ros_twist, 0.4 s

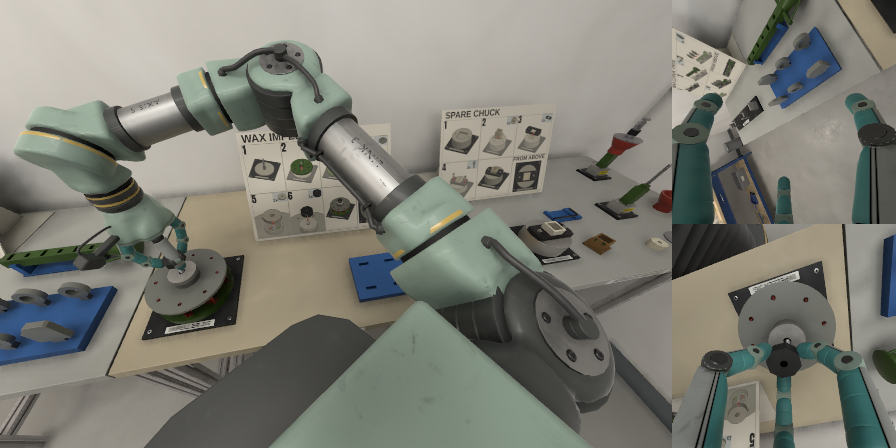R 502 34 145, 0 -1 -100, 97 24 0, 32, tips 0 -24 146, 21 13 146, -21 12 146. L 470 336 269, 63 17 -76, -42 -75 -51, 142, tips 0 82 147, 71 -41 147, -71 -41 147. Base. Head -40 46. Camera 88 -48 518, 54 -45 -72, -64 -77 0

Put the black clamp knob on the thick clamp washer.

right_twist: {linear: {x: 0.001, y: 0.002, z: -0.004}, angular: {x: 0.00, y: 0.00, z: 0.01}}
right_gripper: {position: 0.018}
right_thumb: {thumb_x: 0.000, thumb_y: 0.000, thumb_z: 0.000}
right_index: {index_x: 0.000, index_y: 0.000, index_z: 0.000}
right_middle: {middle_x: 0.000, middle_y: 0.000, middle_z: 0.000}
left_twist: {linear: {x: 0.000, y: -0.001, z: 0.000}, angular: {x: 0.00, y: 0.00, z: 0.00}}
left_gripper: {position: 0.142}
left_thumb: {thumb_x: 0.000, thumb_y: 0.000, thumb_z: 0.000}
left_index: {index_x: 0.000, index_y: 0.000, index_z: 0.000}
left_middle: {middle_x: 0.000, middle_y: 0.000, middle_z: 0.000}
cmd_vel: {linear: {x: 0.000, y: 0.000}, angular: {z: 0.000}}
head: {pan: 0.00, tilt: 0.00}
